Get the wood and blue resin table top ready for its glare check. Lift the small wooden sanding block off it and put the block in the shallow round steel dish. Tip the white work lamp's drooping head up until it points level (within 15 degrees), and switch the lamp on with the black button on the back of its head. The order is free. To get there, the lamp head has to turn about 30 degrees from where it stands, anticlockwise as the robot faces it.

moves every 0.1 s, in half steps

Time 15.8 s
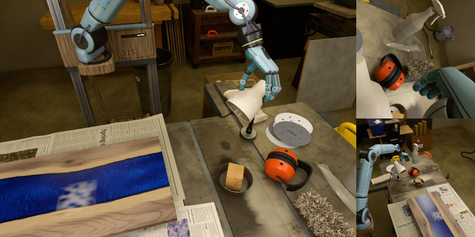C541 R560598393478596482582508444070t515504624i521589625m504590625r488590622l472591608e473514468

R564460623485518513500
R567474624483518513500
R569486624483518513500
R566502620485518515500
R559514610487518514500
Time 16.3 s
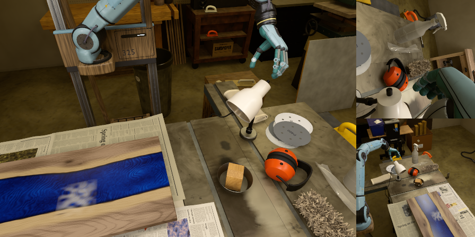C541 R575592421466591475573509432070t515504624i521589625m504590625r488590622l472591608e484522487

R542530582489516512500
R523538552490512509500
R507532525493508506500
R501518510
hold
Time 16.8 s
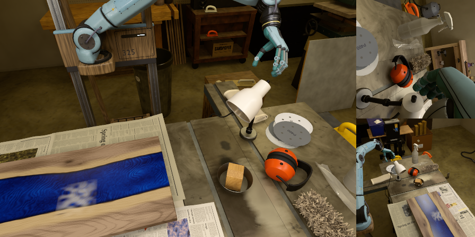C541 R580598431458587473566509426070t515504624i521589625m504590625r488590622l472591608e492533493

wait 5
R496498499
hold
hold
hold
R486502494
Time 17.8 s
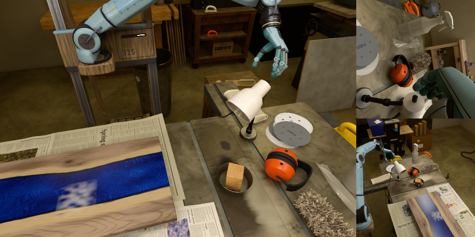C541 R580599431458587473566509425070t515504624i521589625m504590625r488590622l472591608e492533493

R476508488498498501500
R471510485
R474512489
R479510492
R484508494
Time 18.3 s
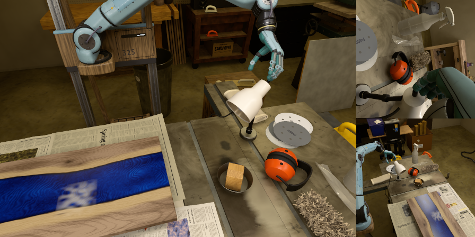C541 R576601429458586472567509426070t515504624i521589625m504590625r488590622l472591608e490530494

hold
hold
R495500497
hold
hold
R509494495505506490500t500503500i500496500m500497500r500497500l500497501
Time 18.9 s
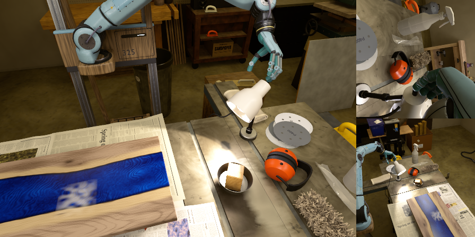C541 R575602428458586472567508426070t515505624i521589625m504590625r488590622l472591609e489529494

R524490489509510481500t500505500i500498500m500499500
R530496473515514471500t500512500i500495500m500497500
R523510458515516466500t501519499i499491500m500494500
R502522448516518462500t500498500i500499500m500498500
R481532449516518462500i500503500
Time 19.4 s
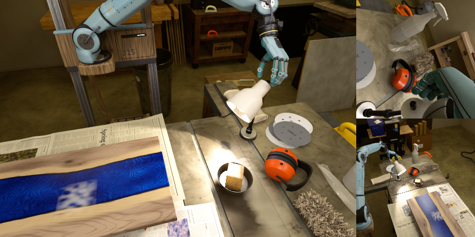C541 R580604422475596484560503420053t516516624i521582625m504585625r488587622l472588609e489529488

R469530457513514467500
R466526470511512474500i500502500
R476514482
hold
hold
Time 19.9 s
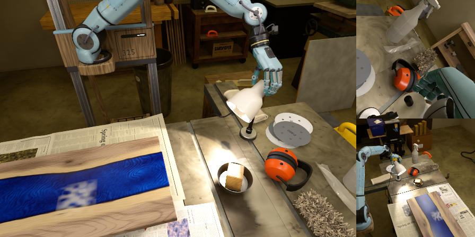C541 R576608417488599492555500416063t515508624i521586625m504586625r488587622l472588609e486524486

hold
hold
Rt500504500i500497500m500496500r499497500l500498500
Rt500507500i500493500m500493500r499493500l500494500
Rt500510500i500490500m500490500r500490500l500491500
R496498501t500504500i500495500m500495500r500495500l500492500
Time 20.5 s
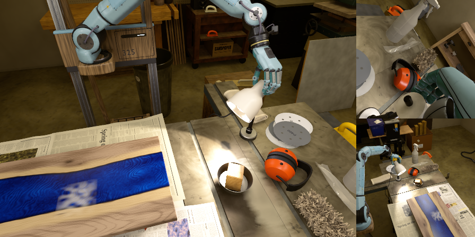C541 R576608417488599492555500416050t515514624i521579625m504579625r487580622l472582610e486524486

Rt500503500i500495500m500495500r500495500l500497500
Rt500504500i500498500m500499500r500495500l500496500
R498498501t500511498i500495499m500498499
Rt501517497i500493499m500496499
R503500503497500503500
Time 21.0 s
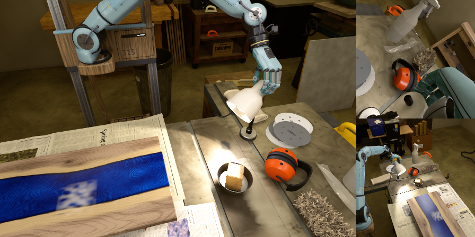C541 R576609417488599492555500416044t515517624i521576625m504577625r487573622l472575610e486524486

R511500509493500510500t501517497i500491499m501493499r500497500l500497500
R521504515487500520500
R531508520482500530500
R536512525479500535500
R539516526475500536500
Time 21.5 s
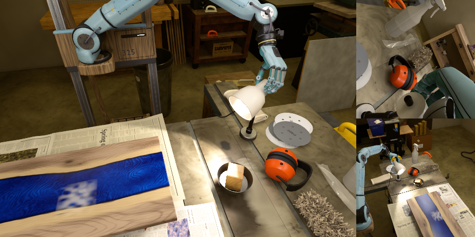C541 R580610419471594482554500416044t515517624i521575625m504576625r487571622l472573610e492533489

R536518525476498538500
R536520525476498538500
R531522522477498536500
R526520519480500531500t501516498i499493499
R517514514485500521500t501515498m500495499
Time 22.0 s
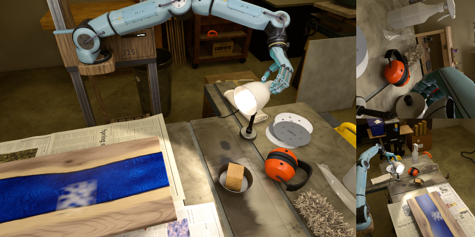C541 R585613423452581468555500416044t515517624i521575625m504576626r487571622l472573610e502556488

hold
Rt501514498i500494499
R501500504499498502500t501512498
R499500502t501511498i500494499
Rm501495499
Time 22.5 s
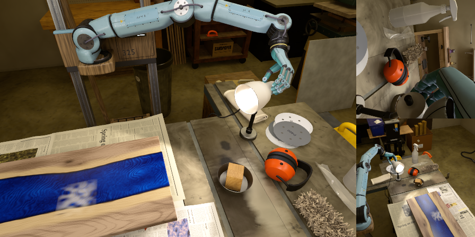C541 R586614424447578465555500416044t515517624i521575626m503576626r487571622l472573610e504563487

hold
R499498502t500506499i500497499m500497499
R499500502498500501500t500501500i500499500m500499500
R501500504499500502500t500499500i500501500m500501500r500501500l500501500
R501500504497500503500
R501502504t500499500i500501500m500501500r500502500l500502500
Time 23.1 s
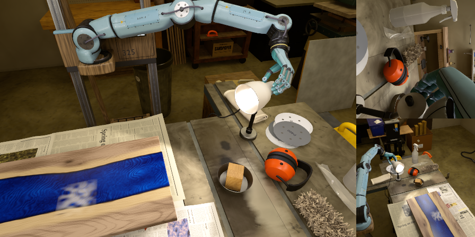C541 R587615424446576464555500416047t515515624i521577625m503578626r487571622l472573610e505565486

R501502502497500503500i500501500m500501500r500502500l500502500
R498492501501500502500t500496500i500504500m500504500r500505500l500505500
R496476499505500494500t500493500i500508500m500508499r500511500l500511500
R493452498510500485500t500491500i500510500m501510499r500514500l501513500
R489430497514500477500t500490500i500511500m501510500r500515500l501511499
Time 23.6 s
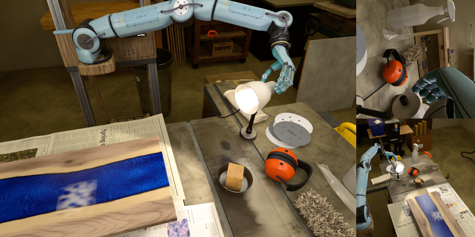C541 R587611424449579466555500416065t515508624i521586626m504588625r487585622l472587610e504563486

R486414496518500470500t500489500i500511500m501509500r500513500l501508498
R486402494522500467500t500489500i500511500m500510500r500512500l500511496
R484402494521500465500t500492500r500508500
R486412494520500469500
R489430497516500475500
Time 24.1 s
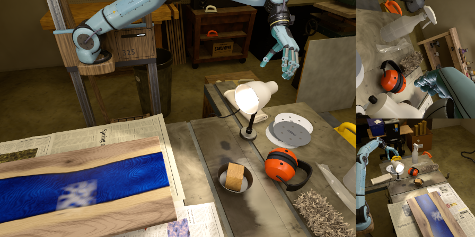C541 R585595423466591478555500416089t515495624i521599626m504599625r487599622l473597606e495539487

R491456498
hold
hold
hold
hold
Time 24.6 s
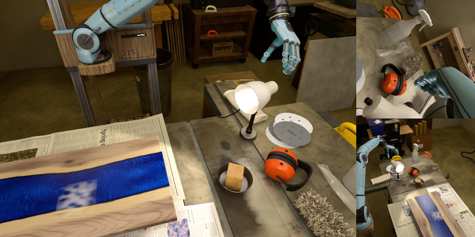C541 R585590423472594481555500416090t515495624i521599626m504599625r487599622l473598606e492533487

hold
hold
hold
hold
hold
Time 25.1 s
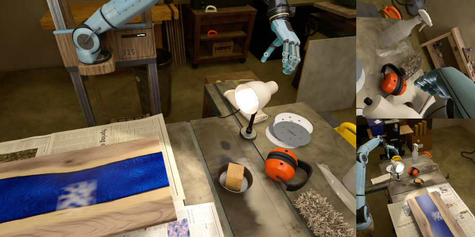C541 R585590423472594481555500416090t515495624i521599626m504599625r487599622l473598606e492533487

done
